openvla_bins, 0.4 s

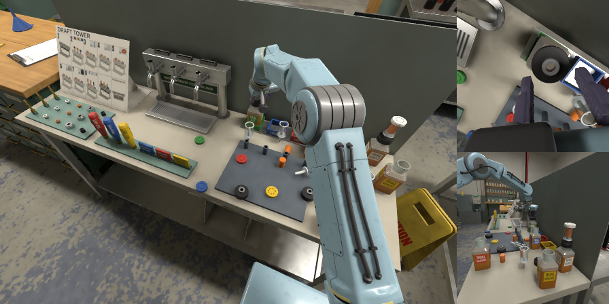R 96 -198 817, -11 34 93, 95 -25 20, 48. Base. Camera 1472, 0 -64 -77

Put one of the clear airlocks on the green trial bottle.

155 158 100 115 109 81 169 128 128 128
